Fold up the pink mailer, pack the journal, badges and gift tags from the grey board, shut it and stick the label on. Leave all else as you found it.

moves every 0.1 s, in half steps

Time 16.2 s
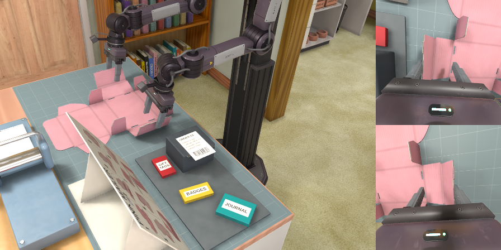C539 R432695564487596477445512582072e512637630 L477695496473596497445487582072e569637545

R542508437511498497500 L458508563500502485500
R536532452517498495500 L465532552497502482500
R527540465517498495500 L476542538497502484500
R507518494509500495500 L498516507502500491500
R487488525499500496500 L518486478
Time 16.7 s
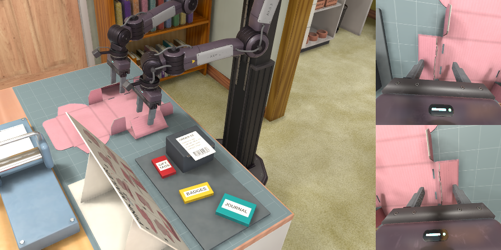C539 R437700554491599489444504583072e504636627 L470699505486599496444496583072e563636538

R479492542496500495500 L531494464506500500500
R478516544499500490500 L533516463510500497500
R481534529506498484500 L520532475514502490500
R491540511508498479500 L505540488516502483500
R500530500506496486500 L499532498509504489500
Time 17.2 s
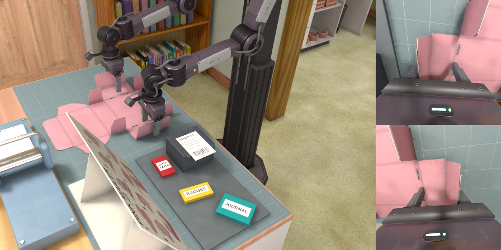C539 R433706561505600492444509582072e501635622 L475706499495600507445492583072e558635537

R505518496503494497500 L500518506503506497500
R513504494501494502500 L500504515500506500500
R518496490499496502500 L496496520496504501500
R512494490501498510500 L494494514489502503500
R504490493502500522500 L495488506481500506500
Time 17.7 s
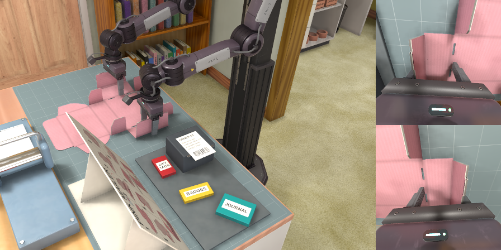C539 R436707559502600493441506580072e501635623 L474707502494600503448494585072e558635536

R503482495493502527500 L497480505477500515500
R507472494485502525500 L497472509480498525500
R512458490479506515500 L494460516493494525500
R512448484478508502500 L491450517506492521500
R515448475482506495500 L482448524513494515500
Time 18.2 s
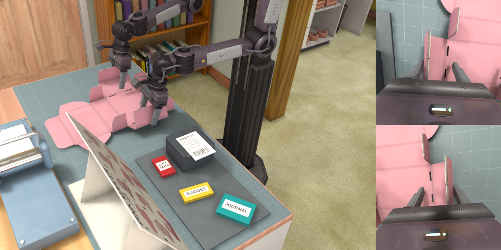C539 R437697556485597479444509583072e509637632 L472697505475597493444492583073e570637540

R522454462488502493500 L472452533511498509500
R531468451500500500500 L466468546500500500500
R536482447508500506500 L464482553492500494500
R524494470507500504500 L479494535
L495496512498500499500
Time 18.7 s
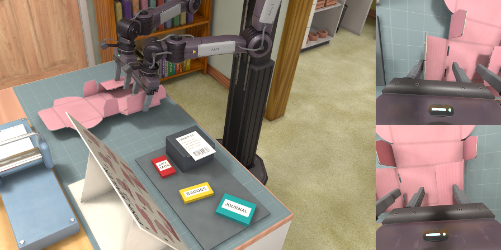C539 R444691545484597481445507583072e507637630 L465691514476597492444493583072e567637539

R502498501 L503498503
hold
hold
L501498502
L501502502
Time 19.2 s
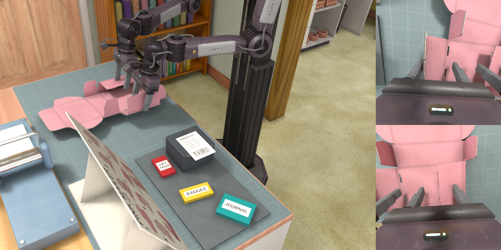C539 R444691545484597481445507583072e507637629 L465691515476597492444493583072e567637539

L504516499
L507530496
L509538495501500498500
L509538495505500494500
L508536493506500492500
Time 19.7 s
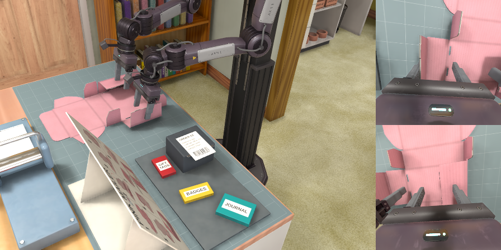C539 R444691545484597481445507583072e507637629 L466699513478597494444493583072e566637539

R501498504 L511534488509500489500
R497486511501500502500 L515526481513502481500
R493474519499498502500 L518516478515502479500
R489468520497498503500 L513506488511502486500
R490468522499500504500
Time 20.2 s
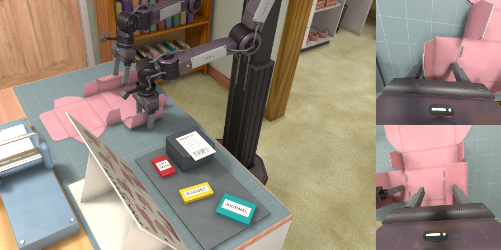C539 R442685549482596480444507582072e508637632 L469706509493600505444492583072e557635539

R490470524500500506500
R488470522498500507500
R487468520498500507500
R490468516501496510507 L502500499
R495482510510468512500
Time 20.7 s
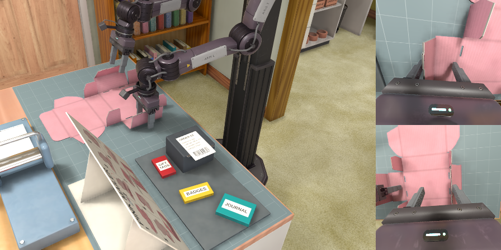C539 R439677554475595479439502580072e507637637 L470706509493600505444492583072e557635539

R498496507519438513514
R501502504523424514500
R501502504524422516507
R499502504524424516500
R499502504523424514507
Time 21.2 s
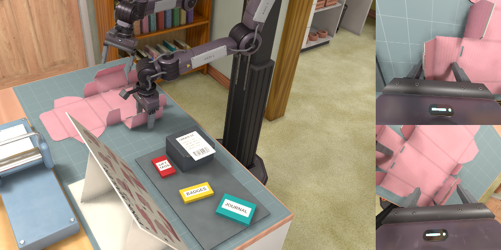C539 R438678555476595483404478517099e503637638 L470706509493600505444492583072e557635539

R499502504523424514500
R499502504525424513507
R501502504525424513500
R501500502520430513500
R501500502513458509500
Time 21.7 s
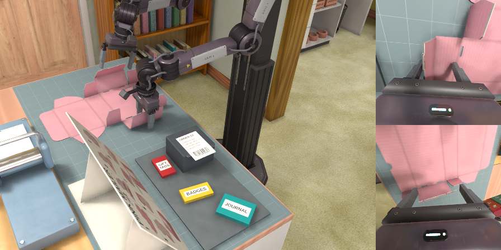C539 R437679556474596486420471448107e497635638 L470706509493600505444492583072e557635539

R501500502505486503500
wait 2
R502498501
R502498501
hold
R504498501
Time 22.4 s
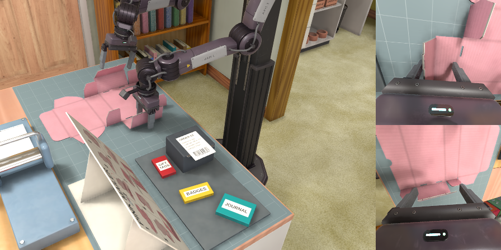C539 R437679556474596487421471445107e496635638 L470706509493600505444492583072e557635539

hold
hold
hold
R503530495497500490480
R503562491494498481477
R504574493501498477500
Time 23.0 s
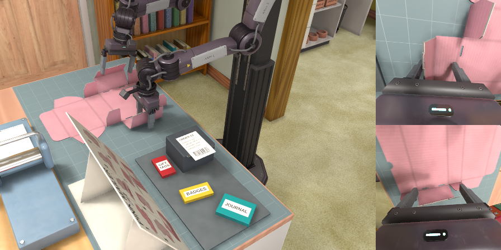C539 R438686555481597485420476445107e497635635 L470706509493600505444492583072e557635539

R503576497510498476500
R504578499513498475500
R504574501514498477500
R502552501511500486500
R502532501505500494500 L501498504
